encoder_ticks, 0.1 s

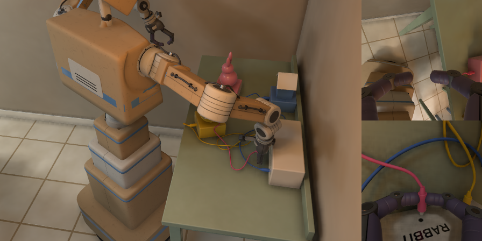R joints 59 115 -89 101 -44 21 51, 189 -603 20, 29 18 -94, 81 48 34, 5, tips 0 -10 128, 0 11 128. L joints 119 19 -104 122 -59 -5 -54, 385 57 150, 32 -31 -89, 30 -86 41, 22, tips 0 19 131, 0 -19 130. Torso joints 441. Base. Camera -682 -994 1056, 54 49 -68, 66 -75 -2
2724,3360,1036,3200,1551,2287,2632,5,0,-10,128,0,11,128,3398,2262,865,3432,1380,1996,1433,22,0,19,131,0,-19,130,441,0,0,2048

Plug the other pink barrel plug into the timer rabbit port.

2723,3358,1038,3194,1549,2290,2631,0,0,7,116,0,-16,108,3398,2261,865,3432,1380,1996,1433,22,0,19,131,0,-20,131,441,0,0,2048
